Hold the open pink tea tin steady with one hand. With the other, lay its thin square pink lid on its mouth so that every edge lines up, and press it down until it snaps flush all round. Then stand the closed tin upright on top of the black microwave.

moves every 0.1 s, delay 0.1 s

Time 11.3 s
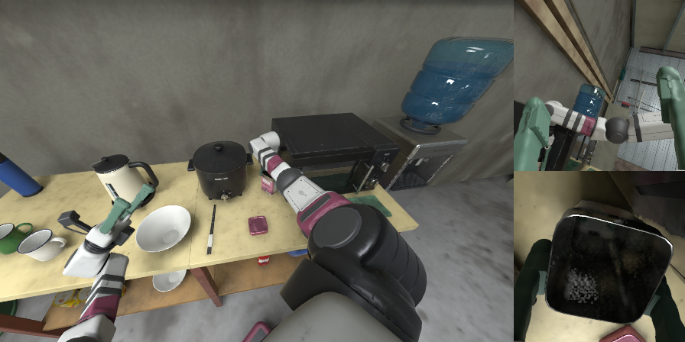C542 R515645398505600505572500431082e524587335 L428578319563438547514449415100e428598246

R500500500500500500490
hold
R499498499
R499493498
R498486498
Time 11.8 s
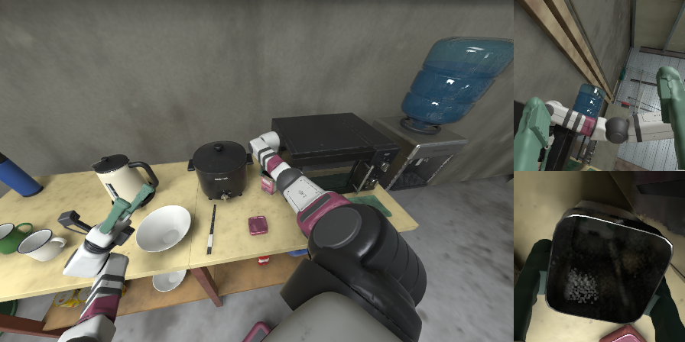C542 R515644398505600505572500431081e525588334 L428578319563438547514449415100e428598246

R496480495
R494477491
R495481491
R496487494
R498493497
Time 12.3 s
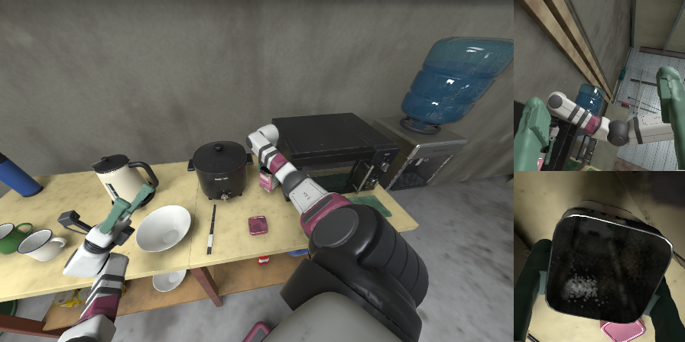C542 R512635395505600505572500431081e529589334 L428578319563438547514449415100e428598247

hold
hold
hold
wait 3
R499498499
hold
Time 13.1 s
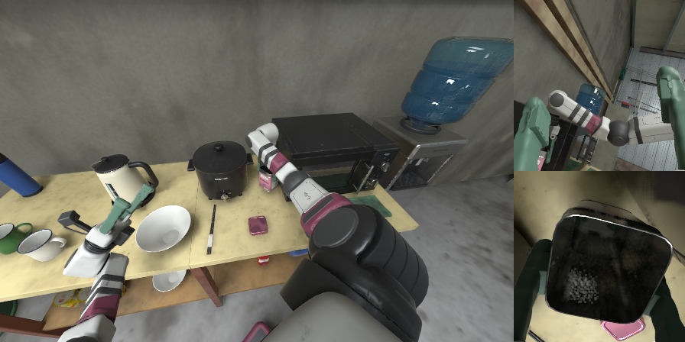C542 R512635395505600505572500431081e529589334 L428578319563438547514449415100e428598246

hold
hold
R499492498502498500500
R498485497504495501500
R498476494506491501500
R498468491509488501500
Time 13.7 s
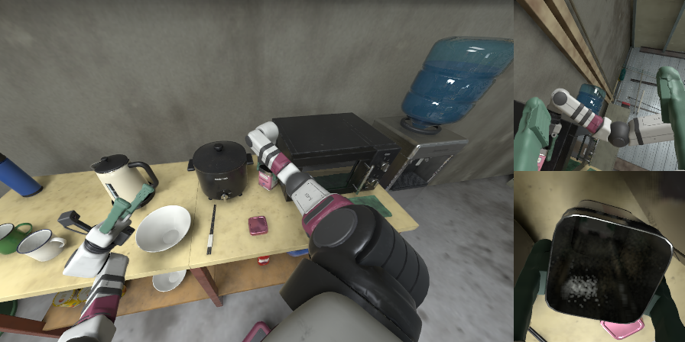C542 R511630394504599509576503435081e534590333 L428578319563438547514449415100e428598246

R498458488512485501500
R498451486513482501500
R497450486513479500500
R495452487512478498500
R493457487509476497500
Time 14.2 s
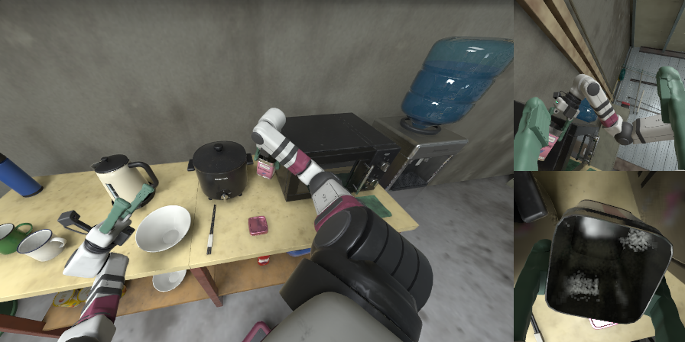C542 R510607388496594533593516466081e552585333 L428578319563438547514449415100e428598247

R491462489507475496500
R488467490507475497500
R486471491506475498500
R484476491505474498500
R482479492504474499500
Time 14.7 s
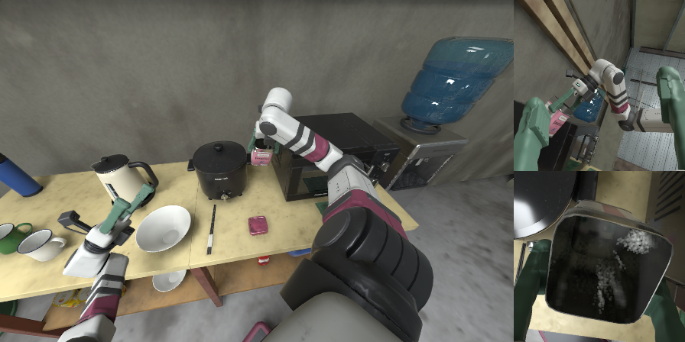C542 R504590382485590540599512510081e558574334 L428578319563438547514449415100e428598246

R482481492504475500500
R481482491504475500500
R481484490504474501500
R481485490505474502500
R481486489505475502500
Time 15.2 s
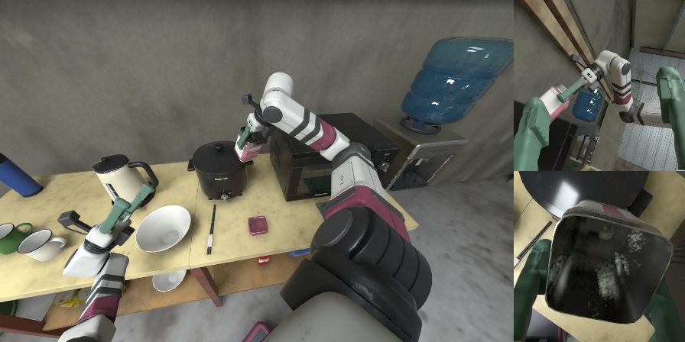C542 R494580377467588534582509557081e559566336 L428578319563438547514449415100e428598246

R481487489505475502500
R481488488505475503500
R481488488505476504500
R481488487506476504500
R482489486507475504500
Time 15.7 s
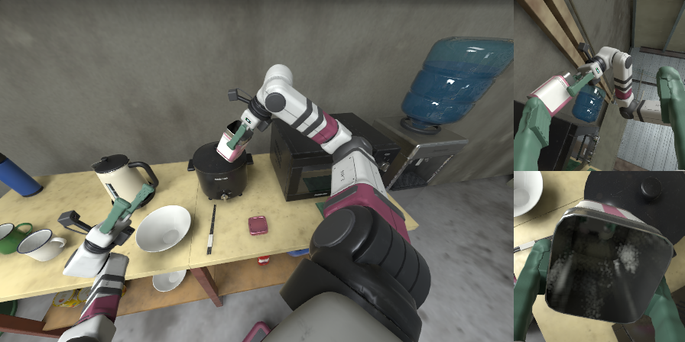C542 R482573371448583520541504591081e558563337 L428578319563438547514449415100e428598246

R482490485507475505500
R482490485506476506500
R482490484507476506500
R482491484507476506500
R482491483507476507500
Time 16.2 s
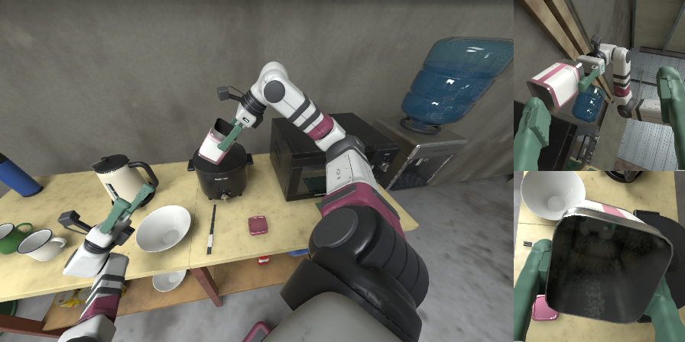C542 R473569364436576504499494600081e554563339 L428578319563438547514449415100e428598246

R483491483508476508500
R483492483508477508500
R483492482508477508500
R483493481508477508500
R483493481509477509500
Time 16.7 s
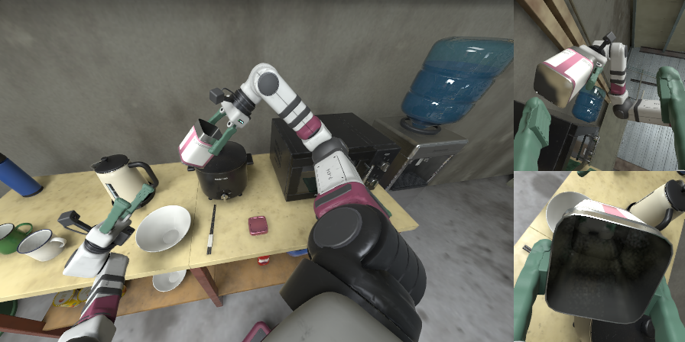C542 R463565354429568482456477587081e546566341 L428578319563438547514449415100e428598246

R483494481509478509500
R483495481508478509500
R482496479508477509500
R481497478509478510500
R478501477509478510500
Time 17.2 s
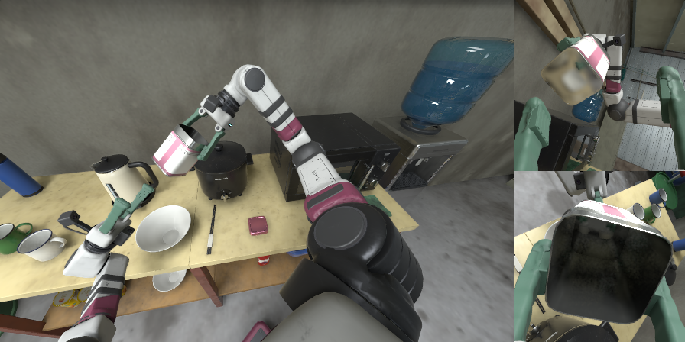C542 R452562343432561460428453551081e529570342 L428578319563438547514449415100e428598246

R477504476508479509500
R477509477506485507500
R478514479503491504500
R479517482501496502500
R480518485500500501500
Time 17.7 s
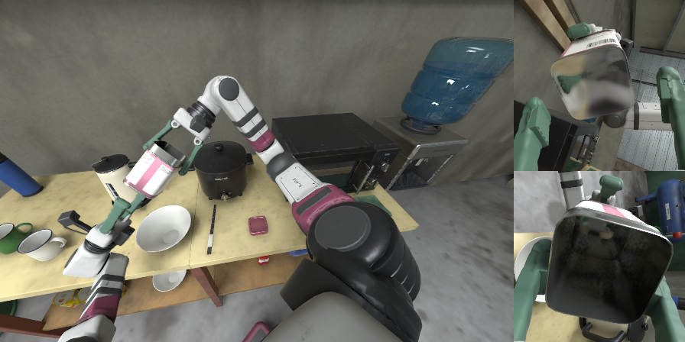C542 R439568331438558447424440523081e513579337 L428578319563438547514449415100e428598246

R481519486499502500500
R482518486499502500500
R486514488
R490509490500499500500
R495504495
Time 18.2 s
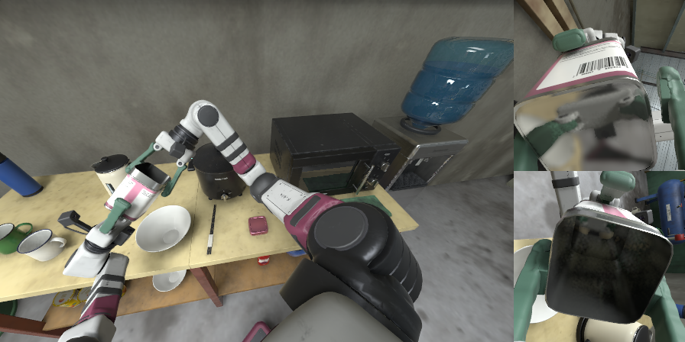C542 R430578324437558448424440525081e503588329 L428578319563438547514449415100e428598247

hold
hold
hold
hold
L500499499500500500460
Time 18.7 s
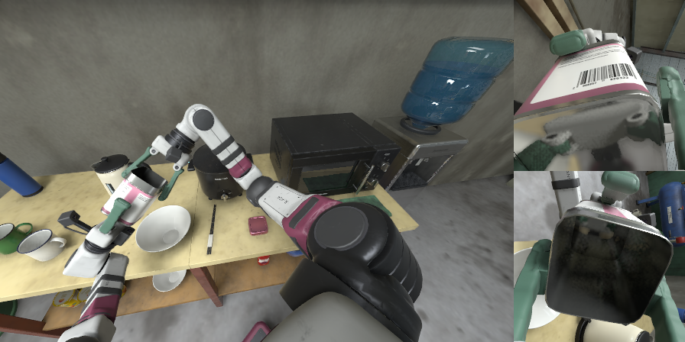C542 R429578323438558447424440524081e502589328 L428578319563438547514449415100e428598246

R501499499501500500519 L500499499500500500460
L500499499500500500460
hold
L501500500500500500460
L501500500500500500460
L501498500500500500490
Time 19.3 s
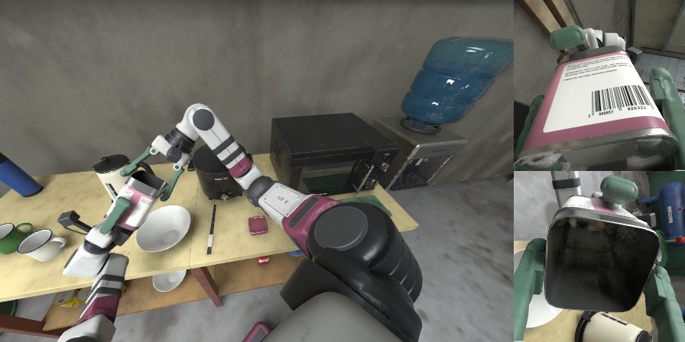C542 R429578323438558448424440523098e503588328 L428578319563438547513449415086e428598247

R501499500 L500498500500500500490
R504495503 L500499499500500500490
R509491506 L500499499500500500490
R515485510 L501499500500500500490
R520481513
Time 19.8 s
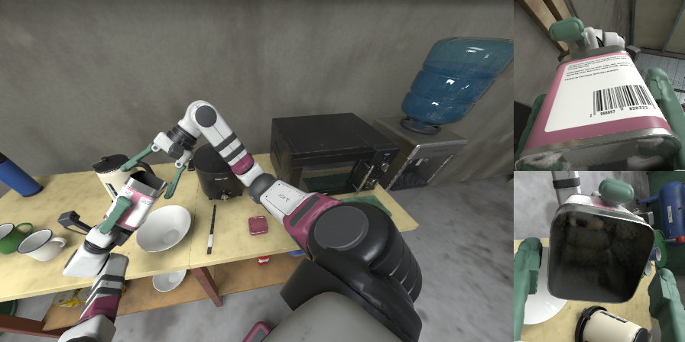C542 R431576325438559448424440523100e505587330 L428578319563438547513449415083e428598246

R521479511501501500500
R519479506503502499500
R514484501503502499500
R508490498503502499500
R503495498
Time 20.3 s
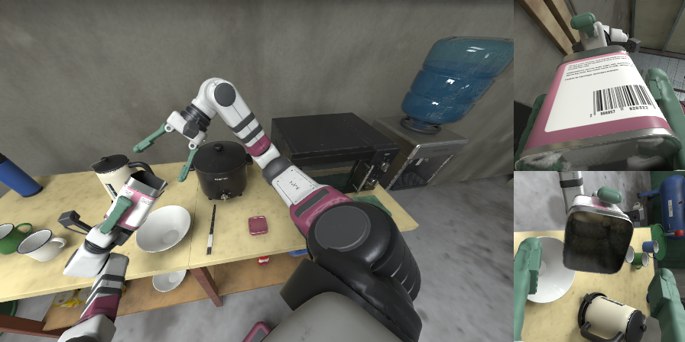C542 R440566329437561452424440523100e514578338 L428578319563438547513449415083e428598246

hold
hold
hold
hold
hold
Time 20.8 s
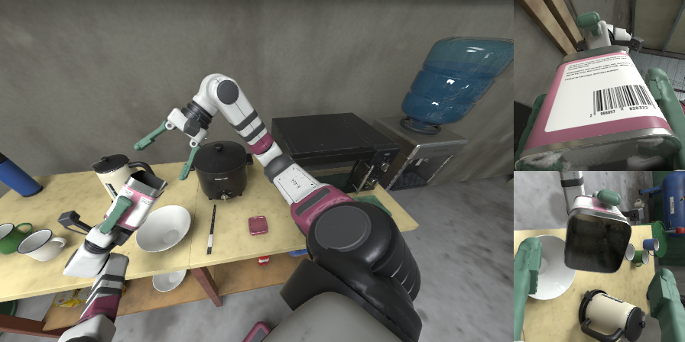C542 R441565329437562453424440523100e515577338 L428578319563438547513449415083e428598246

R501499499
L501498499
hold
hold
R506507502500503498500
R512515504500507495500
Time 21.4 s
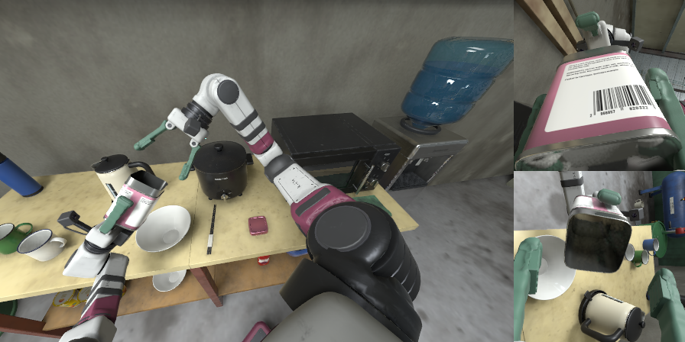C542 R442566329437563454423441525100e517577338 L428578318563438547513449415083e428598246

R519525507499511491500
R526533509499514489500
R532541511498517486500
R536546512498519484500
R538548512498520484500
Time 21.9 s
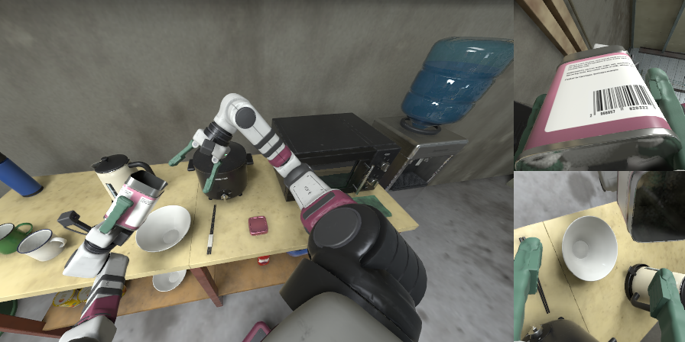C542 R457586335442576470423460549100e533586336 L428578318563438547513449415083e428598246

R538549512498520484500
R539548511498520484500
R540548511498521485500
R540548511498521485500
R540547510498521485500
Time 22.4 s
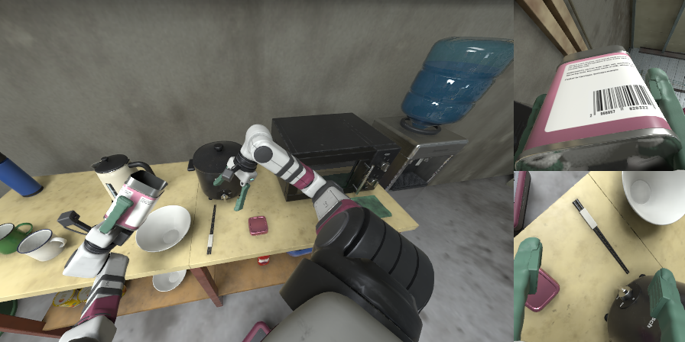C542 R479613341457589487440483578100e552595326 L428578318563438547513449415083e428598246

R540547510498522486500
R540547509498522486500
R539547508498521487500
R536547508499520487500
R526543506499515490500
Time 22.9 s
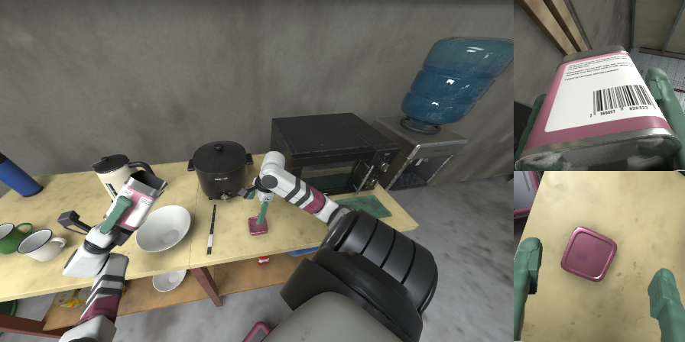C542 R501639346477597496475498597100e559606312 L428578318563438547513449415083e428598246

R515537503500510494500
R505527501500505497500
R498518499
R497509499
hold
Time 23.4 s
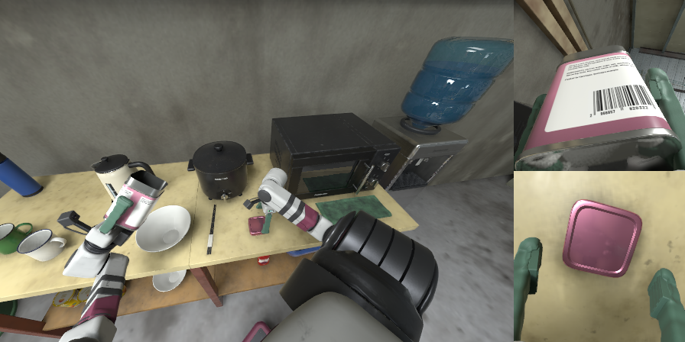C542 R504653347483598497484500599100e555614304 L428578318563438547513449415083e428598246

hold
hold
R494504499
R489509499
R490514499
R493516499501500499500
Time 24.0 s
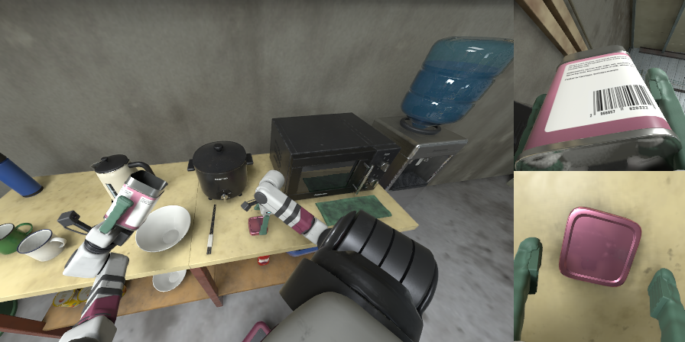C542 R501656347483598497484500599100e549617302 L428578318563438547513449415083e428598246

R496515499
R498512499
hold
R500501499
hold
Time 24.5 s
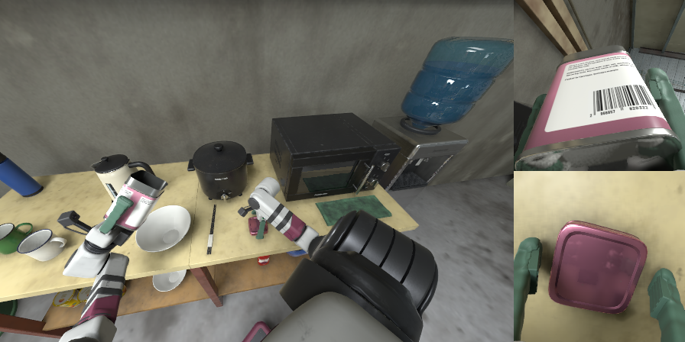C542 R499662346483599497484500599100e545619299 L428578318563438547513449415083e428598246

R500500500500500500460
R500500500500500500460
R501500500500500500460
hold
R500499499500500500460
R500499499500500500460
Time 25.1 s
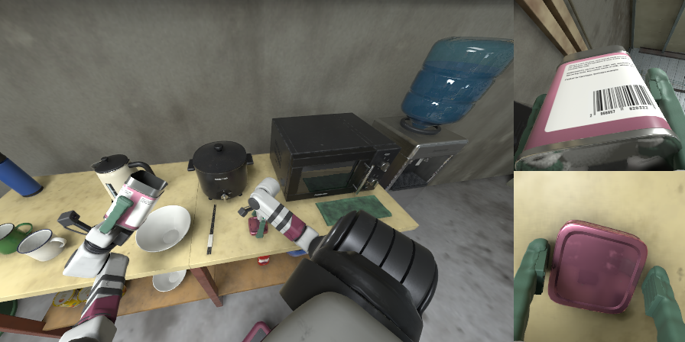C542 R499662346483599497484500599081e545619299 L428578318563438547513449415083e428598246

R500500500500500500460
R500500500500500500490
R500499500500500500490
R500499500500500500490
hold
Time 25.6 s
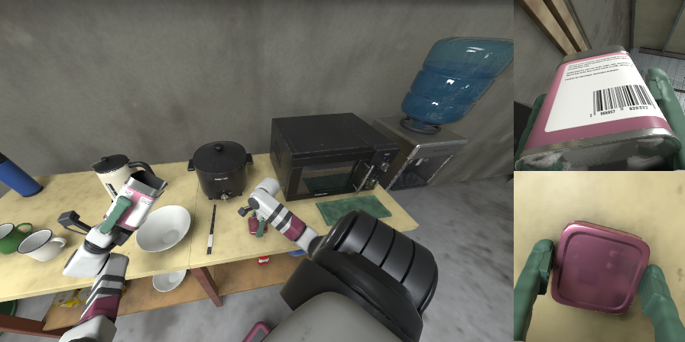C542 R499662346483599497484500599080e545619299 L428578318563438547513449415083e428598246

R501493499
R502485499
R502479500
R502476500
R502479500
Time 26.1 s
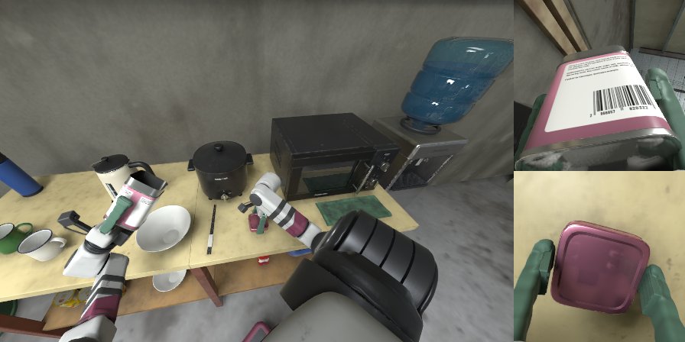C542 R500655347483599498484500599080e547617301 L428578318563438547513449415083e428598246

R502486500
R501493500
hold
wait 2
R500499499
R500498499
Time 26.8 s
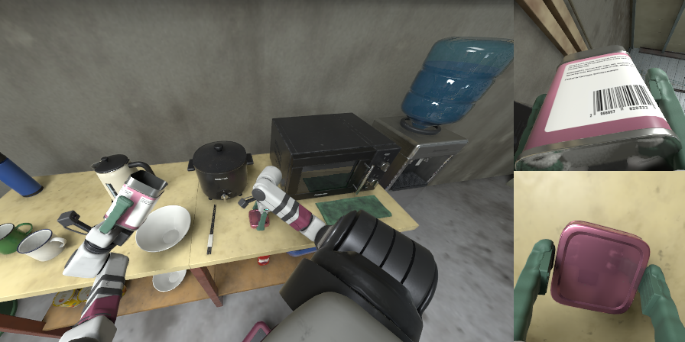C542 R501650347484599497484500599080e550614305 L428578318563438547513449415083e428598246

R500491500500500501500
R498482500500499502500
R489472497500493505500
R479465495499485508500
R471458494499480511500
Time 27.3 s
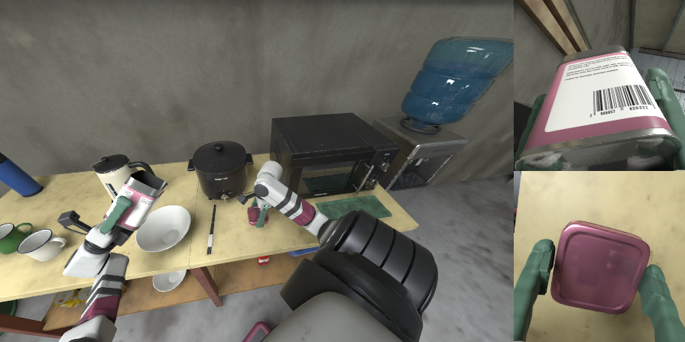C542 R498642346480598497479499598080e552611309 L428578318563438547513449415083e428598246

R466453493499478513500
R465451492499477513500
R465451491499477513500
R465450490499477514500
R465449490499477515500
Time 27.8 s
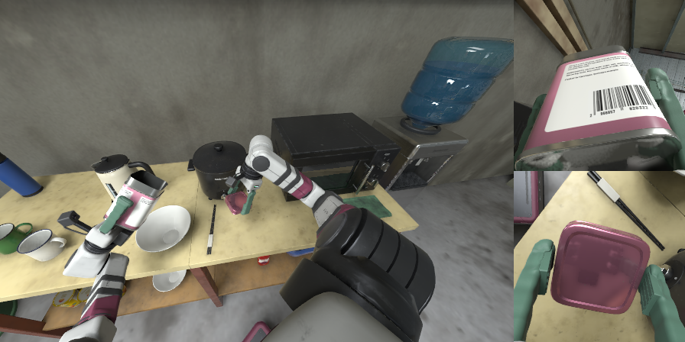C542 R481617342463592484443491581080e548598325 L428578318563438547513449415083e428598246

R466449490499477515500
R467450490499478515500
R468450489499478516500
R468450488499478517500
R468451488499479516500
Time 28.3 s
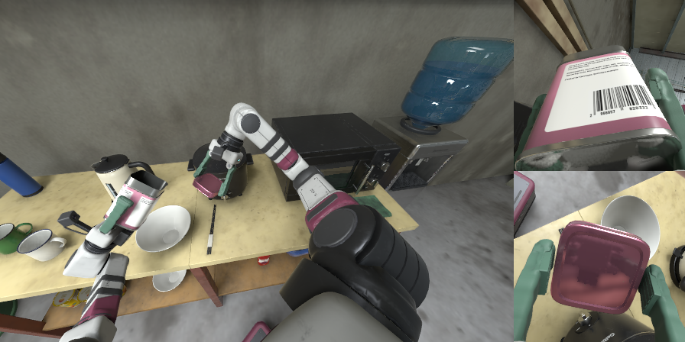C542 R460586337450577461417469547080e530582338 L428578318563438547513449415083e428598246

R468452488499479515500
R470457487500480513500
R472464486500482511500
R476482485500487507500
R481500485501493503500
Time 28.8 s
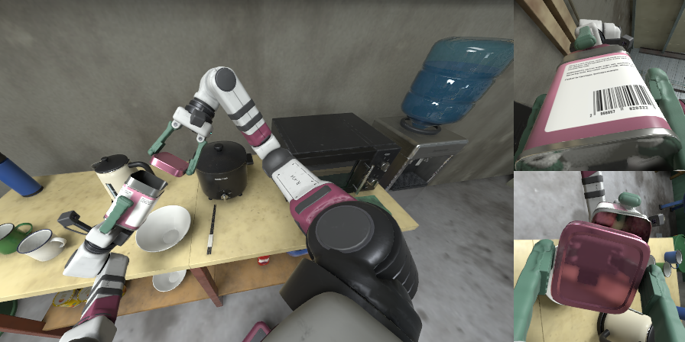C542 R445565330450565442415450517080e512572339 L428578318563438547513449415083e428598246

R486508488
R491509491
R496506495
hold
hold
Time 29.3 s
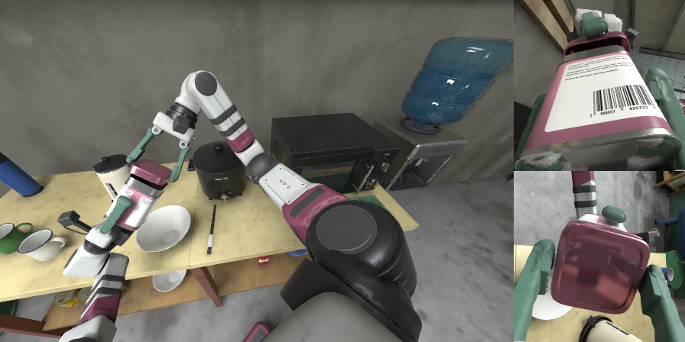C542 R437567325452564440415448511080e503575335 L428578318563438547513449415083e428598246

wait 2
R499502498
R497504497
R496505496
R497504496
R498503498
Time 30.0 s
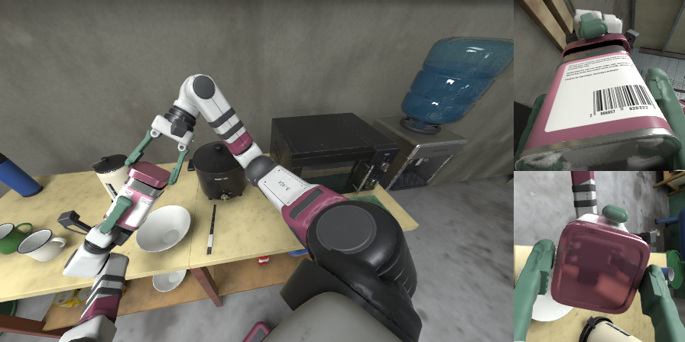C542 R436569324452564440415448511080e502576334 L428578318563438547513449415083e428598246

R500503499
R502504501
R503504502
R503503502
R502502501499500501500
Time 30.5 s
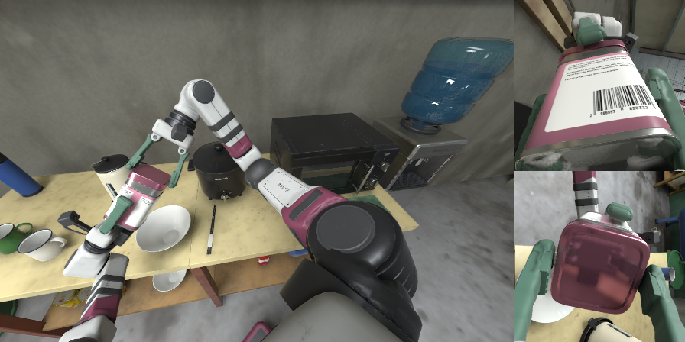C542 R436571324452564440416448511080e503578334 L428578319563439547513449415083e428598246

R501502500498500502500
R500502500497500502500
R500503499497500502500
R499503498497500502500
R498502498498500502500
